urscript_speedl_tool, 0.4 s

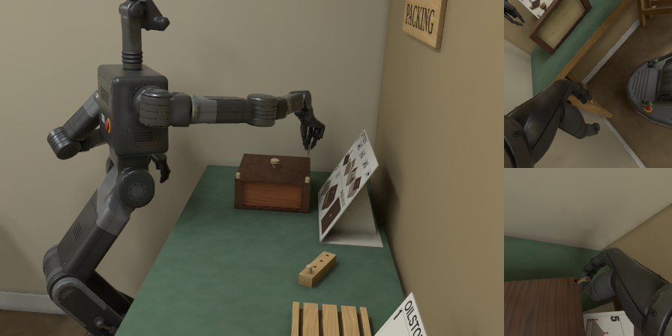R 236 603 2072, 0 100 0, 61 0 79, 7, tips 15 34 124, 24 54 125, 6 58 125, -10 43 56, -22 42 51. L -369 783 2153, 0 100 0, -93 0 36, 51, tips 15 -14 125, 24 -79 126, 6 -80 126, -10 -41 66, -22 -39 59. Base. Camera 766, 1 32 95, 100 -3 0

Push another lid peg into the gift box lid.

speedl(in_tool([0.010, 0.009, 0.009, 0.06, 0.00, 0.00]), a=5) # right
rq_move(255) # right
set_thumb([0.000, 0.000, 0.000]) # right
set_index([0.000, 0.000, 0.000]) # right
set_middle([0.000, 0.000, 0.000]) # right
set_ring([0.000, 0.000, 0.000]) # right
set_little([0.000, 0.000, 0.000]) # right
speedl(in_tool([0.000, 0.001, 0.000, 0.00, 0.00, 0.00]), a=5) # left
rq_move(120) # left
set_thumb([0.000, 0.000, 0.000]) # left
set_index([0.000, 0.000, 0.000]) # left
set_middle([0.000, 0.000, 0.000]) # left
set_ring([0.000, 0.000, 0.000]) # left
set_little([0.000, 0.000, 0.000]) # left
set_base([0.000, 0.000, 0.000])
